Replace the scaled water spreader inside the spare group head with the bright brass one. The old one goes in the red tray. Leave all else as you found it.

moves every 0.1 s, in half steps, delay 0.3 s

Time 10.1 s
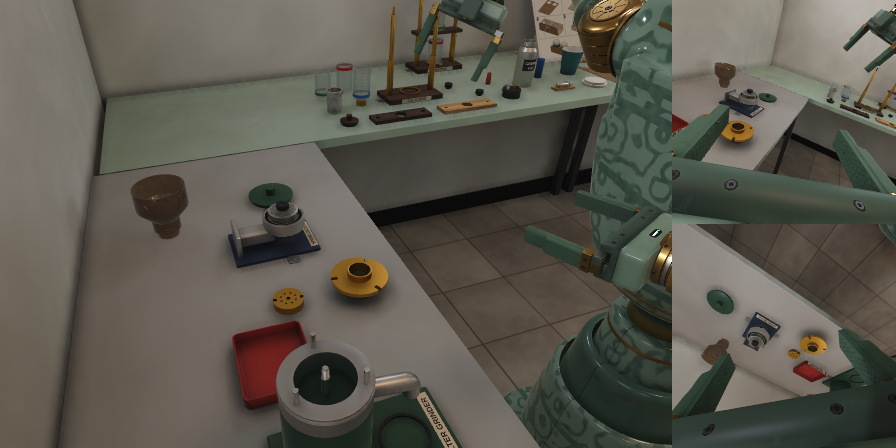C534 R551569486459590484585531456110e623527547 L569587385436508576576497565110e663620319

hold
B501497500
B505491500
B511481500
B517472500
B521464500
B525457500
B528450500
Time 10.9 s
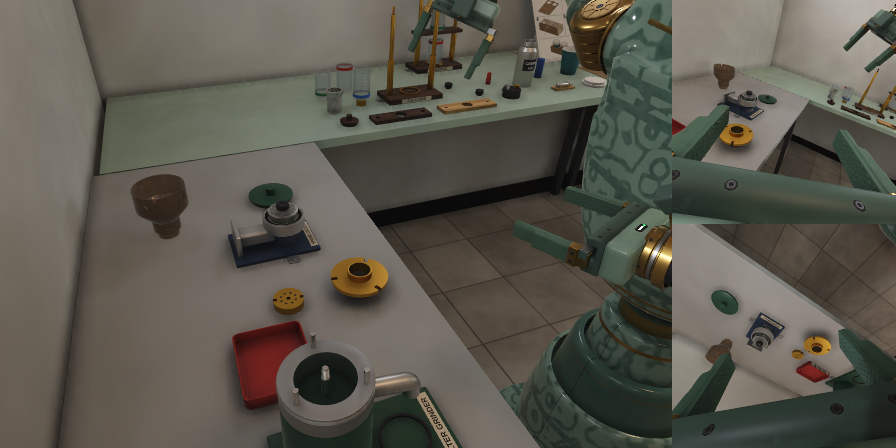C534 R549568489459590484584531456110e620527550 L567587387436507576576497565110e659620322

B530446500
B532443500
B533442500
B533442500
B532444500
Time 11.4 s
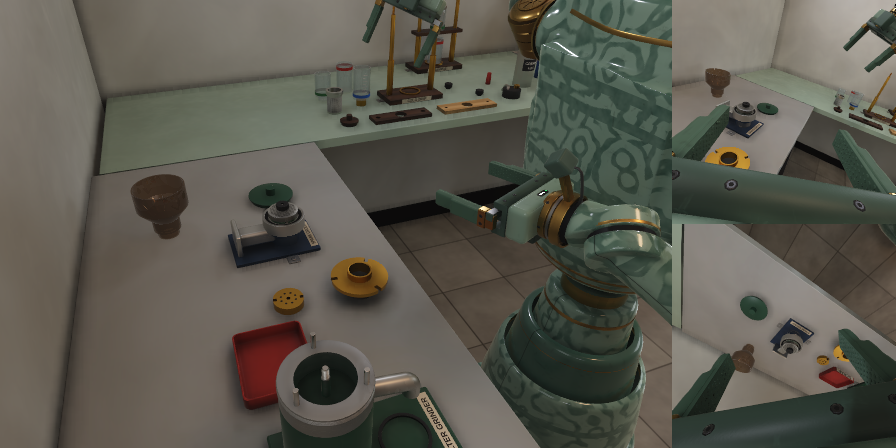C534 R525569511459590484585531456110e600527570 L543587410436508576576497565110e639620341

B530447500
R502498499 B527452500
B524458500
B520466500
B515475500
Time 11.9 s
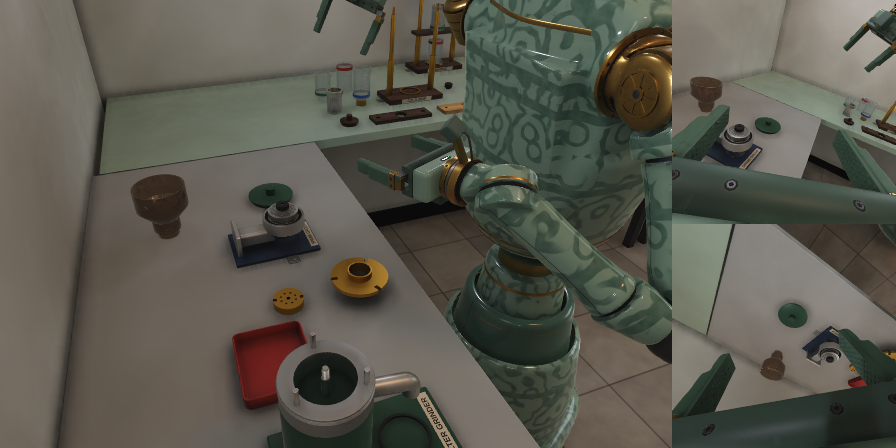C534 R499569535459590484585530456110e574527594 L517587434436508576576497565110e613620366

B509484500
L505498496 B504493500
hold
hold
hold
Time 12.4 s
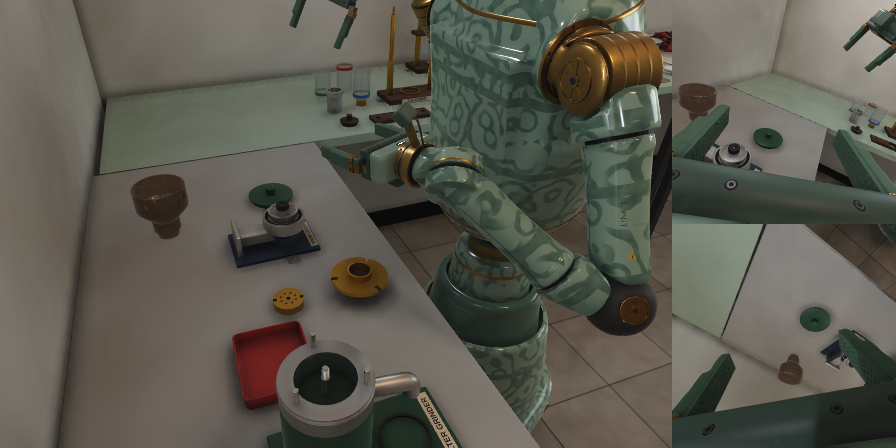C534 R487569546459590484585530456110e560527607 L505587445436508576576497565110e599620379

hold
R494506489493506498466 L482504486497492492466
R489512473488512494500 L466510468492484483500
R481522459483518490500 L454512459490480477500
R477530450479522486500 L455514457489478476500
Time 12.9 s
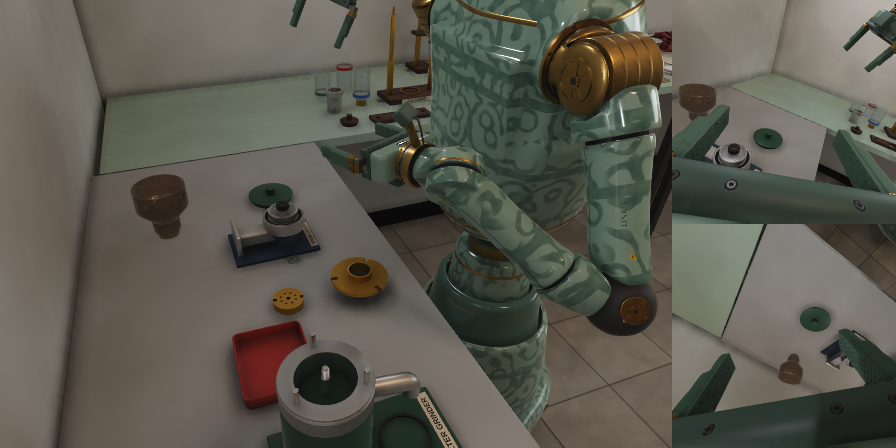C534 R487569546459590483584530456107e559527607 L505587444435508576576497565110e598620379

R478534444478524484500 L459516459489476476500
R480534440480524483500 L463516458488474474500
R479536438483524480500 L469514459488476474500
R477540437484524479500e373650461 L471514459488476474500
R479540433486526478500 L477516460489476476500
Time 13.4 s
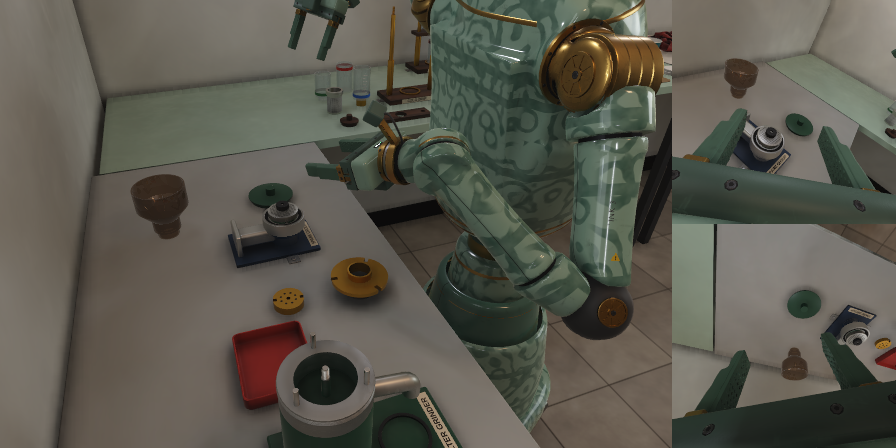C534 R482576533466591475577511437076e542534608 L493591433425530560559489580076e588618376

R483540428487526477500 L484514462489476476500
R486542422492524476500 L488514464488476474500e457444450
R486544422496524475500 L492514466488478474500e458410421
R485544421499524476500 L498514464488476474500e461396419
R487546417502526476500 L503516465488476474500e463402438
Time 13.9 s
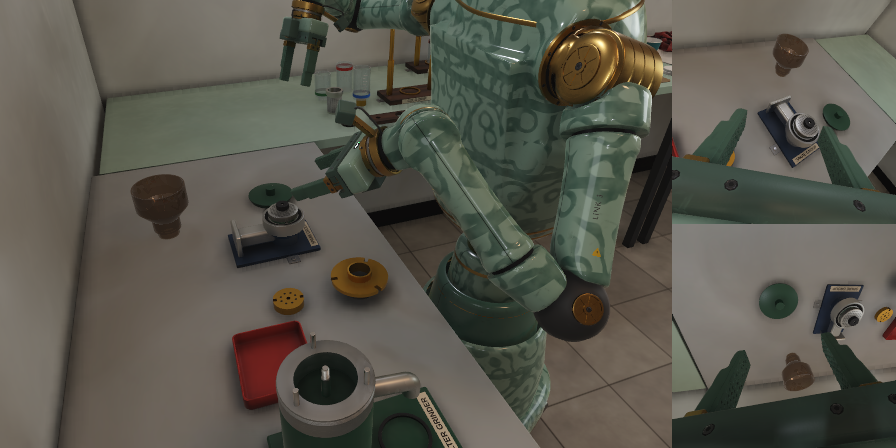C534 R476587515479593468558486420076e512566596 L487595423424553538537486592076e576612370

R490546414506526478500 L507514467491476474500e465414457
R492546413509526478500e447512410 L511514469491476474500e467426473
R492546410513526480500e451496409 L517512470488478474500e467436483
R494546409516526485500e454484407 L521510472488478474500e470446490
R497544410517526490500e459476403 L525510473489478476500e471454495
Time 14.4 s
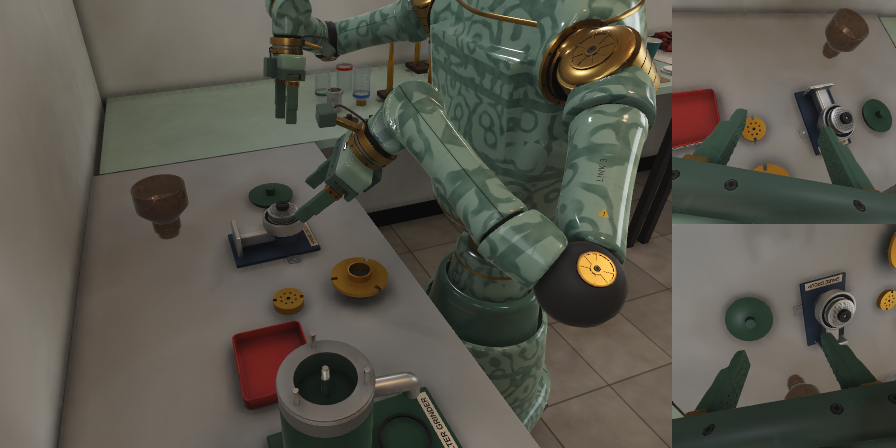C534 R473600493495596473533477409076e494578573 L487599413433573515511490599076e566588353

R498542411518526494500e467476400 L526510478490478477500e476460498
R500538417519524498500e475476401 L518506487494486485500
R500532427517520502500e484474409
R501524442512516503500e490476427
R500516457508512504500e496480445
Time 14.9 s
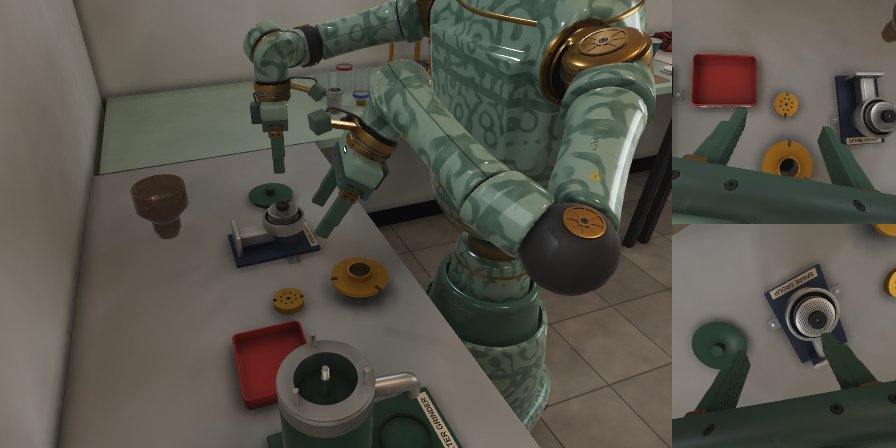C534 R471612468502599490507490401076e482574546 L493602406449586495489500599076e558574350

R500508477505508504500e498490471 L501498502
Re500496493
R501500502
hold
hold
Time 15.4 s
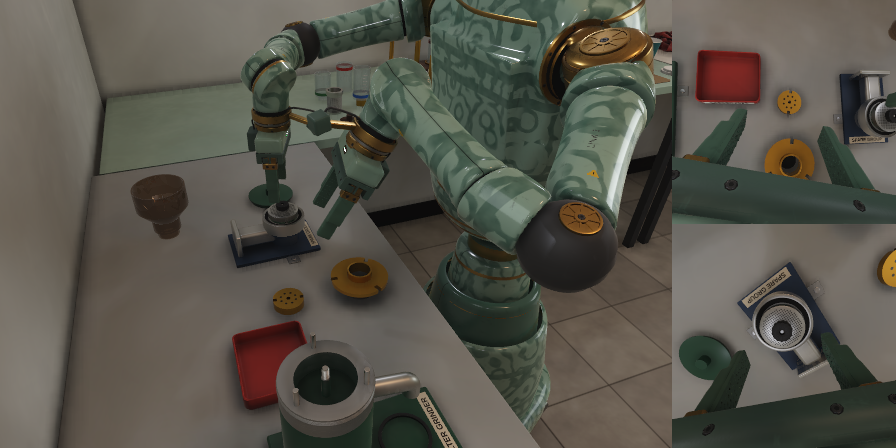C534 R472617456500600501495501400076e479569528 L493602406450587494488500599076e557573350

hold
R504512499499500498466
R507526500
R508530501497500500500
R508528501
R504524502
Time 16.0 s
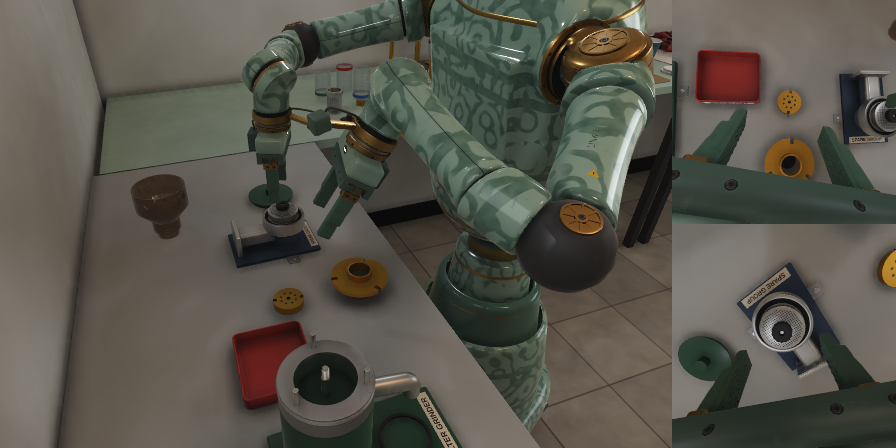C534 R472619456500600500495500400058e480569528 L493602406450587494488500599076e557573350

R501522502500508500500e501504502
R500514500500544500500e500500500
R500506500500586500500e500502500
R503502500498606501500e502504499
R503502500498608501500e502504499
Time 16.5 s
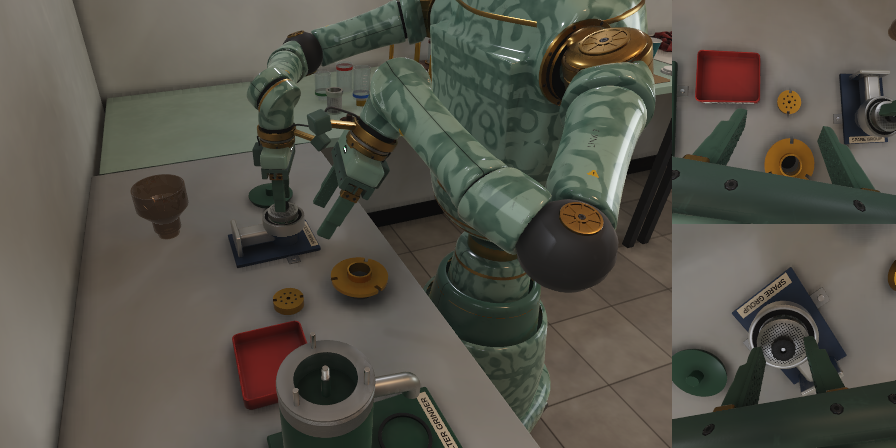C534 R473625456501600499494499400042e481574529 L493602406450587494488500599076e557573350

R500502500500608500500e502504499
R500502500500608500500e499500498
R500502500500608500500
R501502502500610500500
R503504500500610500500
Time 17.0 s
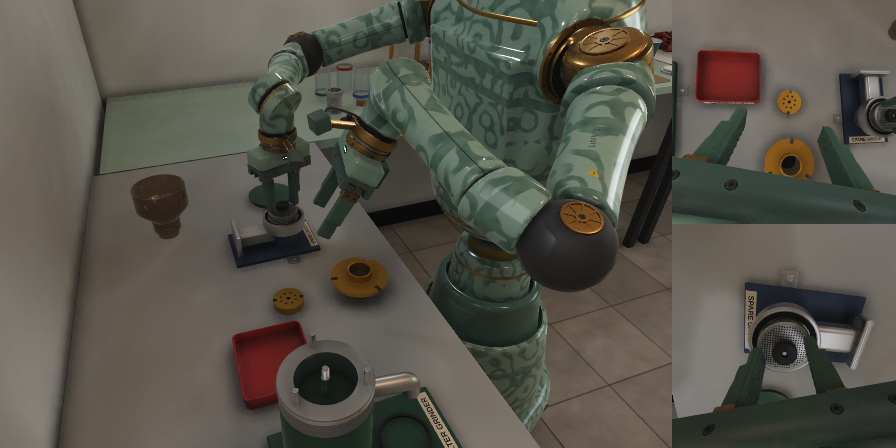C534 R473627456500600499416500445042e481575529 L493602406450587494488500599076e557573350

R502504499500600500500
R502502499500562500500
hold
hold
R500498500498500501477
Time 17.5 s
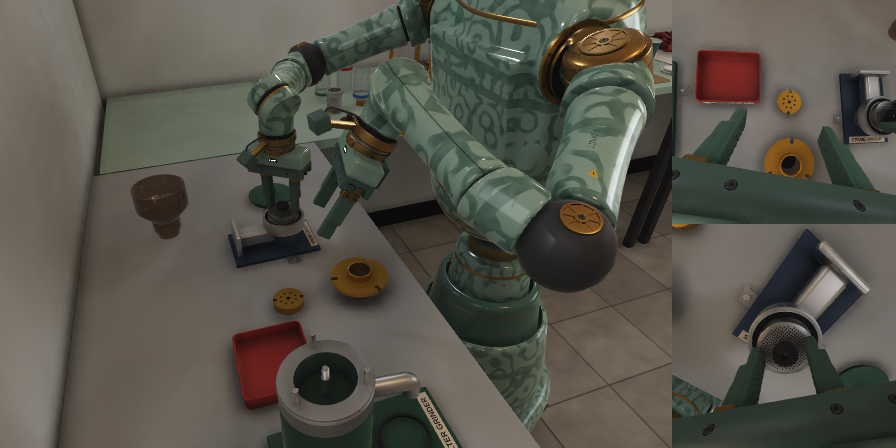C534 R473628456501600499409501541042e483580528 L493602406450587494488500599076e557573350

hold
R501500502
hold
hold
R504500499502500499493
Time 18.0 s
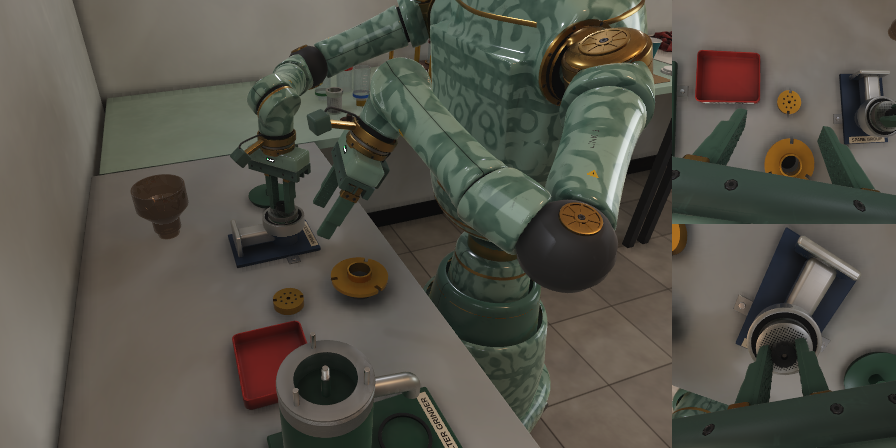C534 R473628456500600498414501550024e483581528 L493602406450587494488500599076e557573350

R504500499502500499504
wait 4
R504500499500452500500
R504500499500406500500
R503500500500388500500
R503500500503388500500
R501500502503390500500
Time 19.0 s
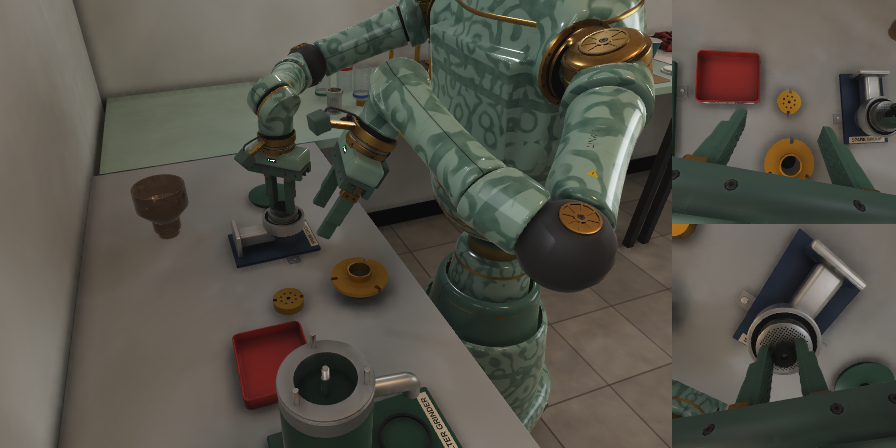C534 R473628456500600498404501529024e483580528 L493602406450587494488500599076e557573350

R501500502500390500500
R500500500500388500500
R500500500500388500500
R498500501500390500500
R498500501500390500500
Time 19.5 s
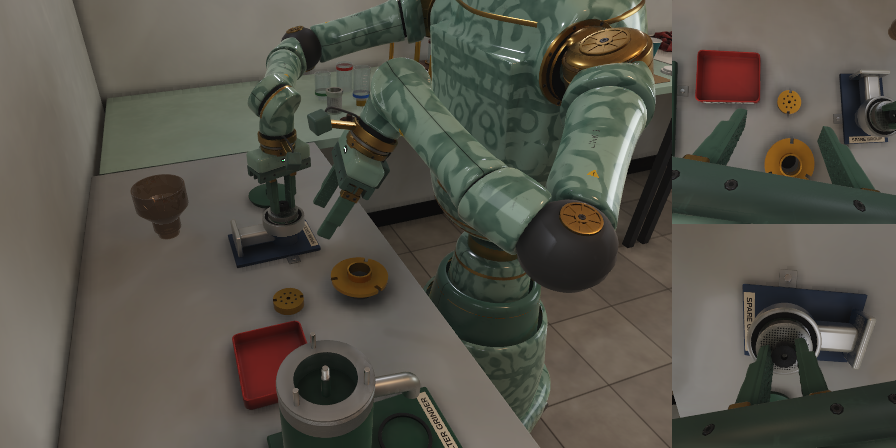C534 R473628456501600499427499432024e480571529 L493602406450587494488500599076e557573350

R497500500501390502500
R497500500501390502500
R497498500501388502500
R497498500501390502500
R497498500501390502500
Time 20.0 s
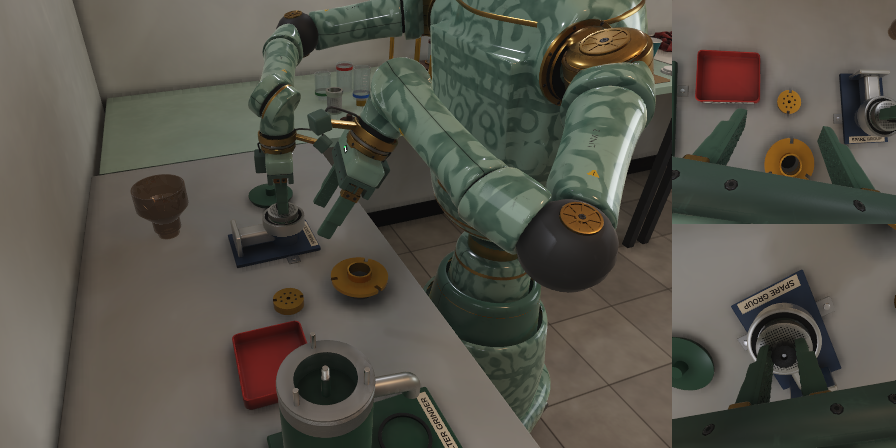C534 R474628456501600499522498402024e478564528 L493602406450587494488500599076e557573350

R497498500501390502500
R498498497501390502500
R498498497501388502500
R499498498500390500500
R499498498500390500500
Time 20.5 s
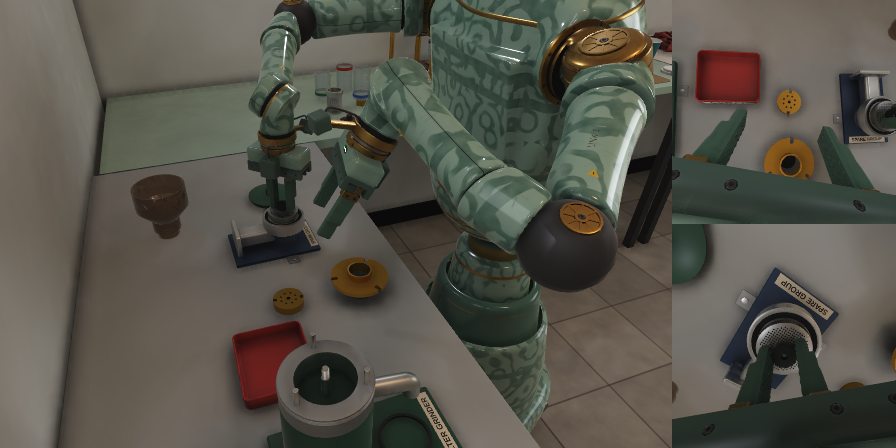C534 R474628456501600499595499470024e478557527 L493602406450587494488500599076e557573350

R499498498500388500500e501488494
R499498498500388500500
R499498498501388502500
R499498498501388502500
R500498500500390500500
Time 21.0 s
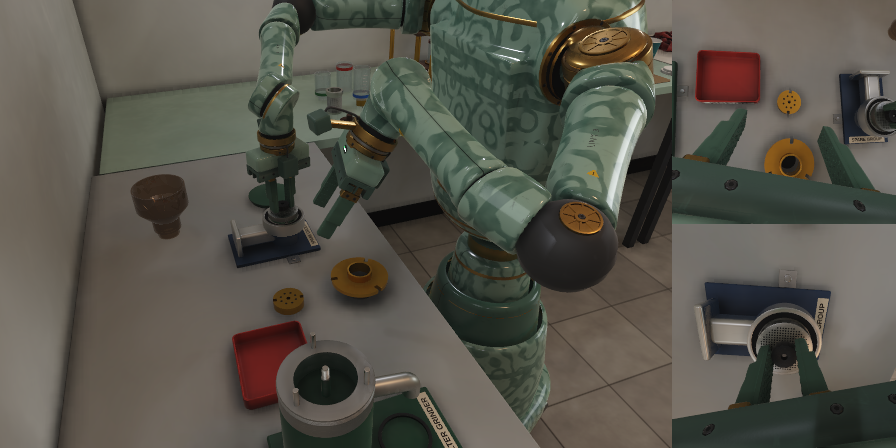C534 R473628456501600499581500559024e478552526 L493602406450587494488500599076e557573350

R500498500502398499500
R500498500503434500500
hold
hold
R500498500500500500500
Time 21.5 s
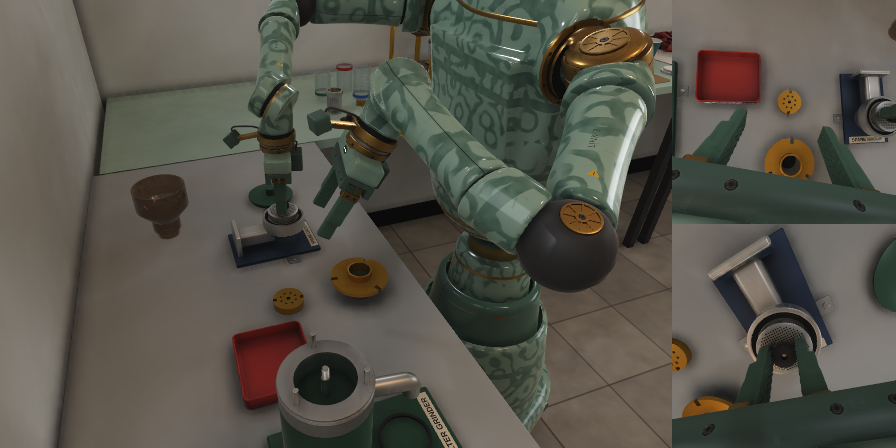C534 R473628456501600498486502599024e478547524 L493602406450587494488500599076e557573350

hold
R500498500500508500510
R500498500500544500509
R501498502500584500500
R501500502500604500500
R501500502500608500500
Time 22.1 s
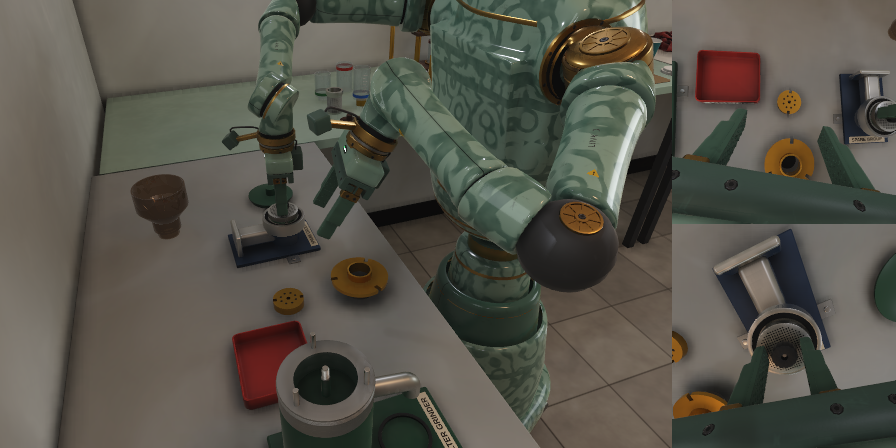C534 R473628456500600498484502599034e478547524 L493602406450587494488500599076e557573350

R501500502498606501500
R500500500498606501500
R502500499500606500500
R501500502500608500500
R501498502498606501500e499524508
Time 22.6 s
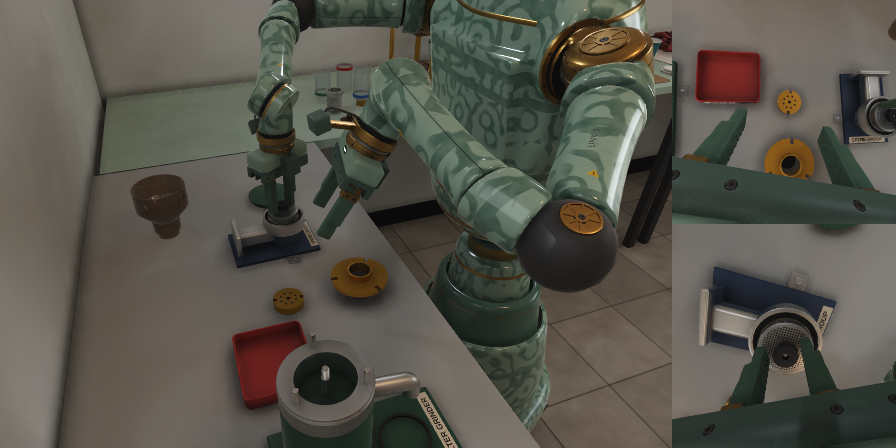C534 R473628456500600499574501567033e478550525 L493602406450587494488500599076e557573350

R503500500498606501500
R502500499500606500500
R500500500500606500500
R501500502498606501500
R501498502498606501500
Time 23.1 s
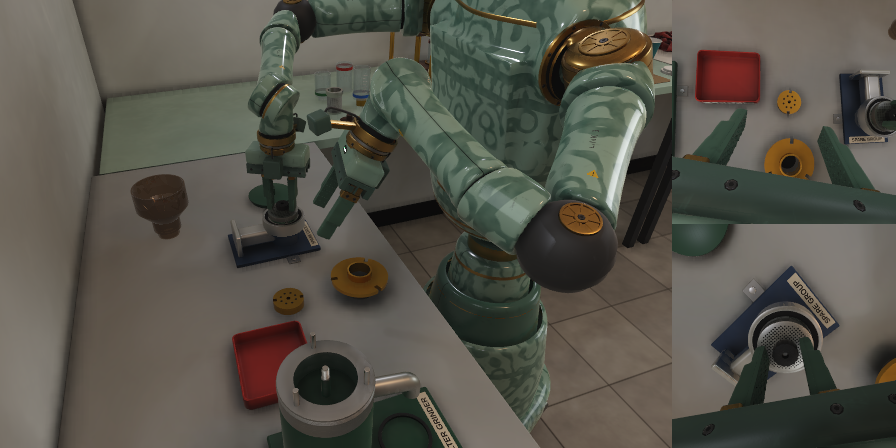C534 R473628456500600499596499473033e478556527 L493602406450587494488500599076e557573350

R501498502500606500500
R500500500500606500500
R502500499500606500500
R502500499500606500500
R503500500500606500500
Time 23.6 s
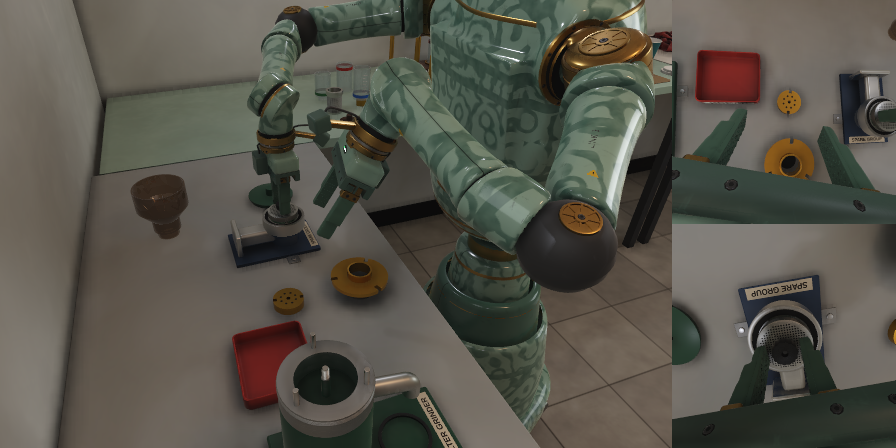C534 R473628456500600499529499404033e478561528 L493602406450587494488500599076e557573350

R501500502498608501500
R500498500500606503500
R502500499500606500500
R502500499500606500500
R501500502500606500500
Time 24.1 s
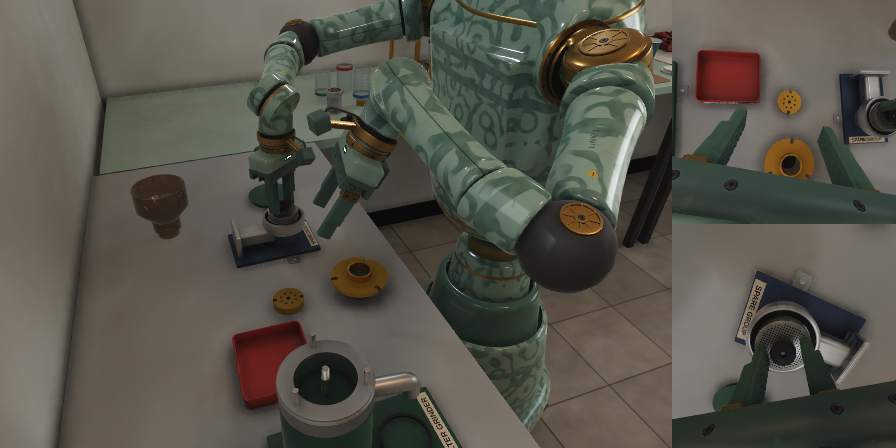C534 R473628456500600498435499424033e479568529 L493602406450587494488500599076e557573350

R501498502500606500500e512534499
R503498500500600500486
R502500499500566500500
R500500500500522500500
R500500500500462500500
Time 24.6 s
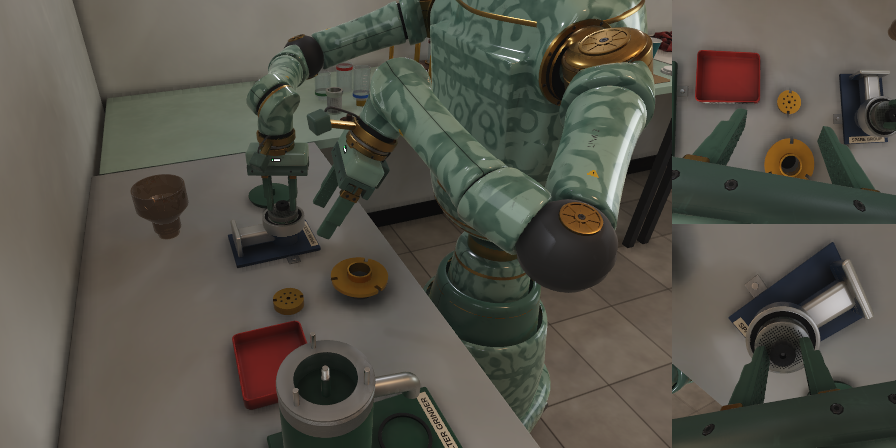C534 R473628456500600499400500503033e481576529 L493602406450587494488500599076e557573350

R500500500500412500500
R500500500500392500493
R500500500500388500504
R500500500500390500500
R498500501500390500500
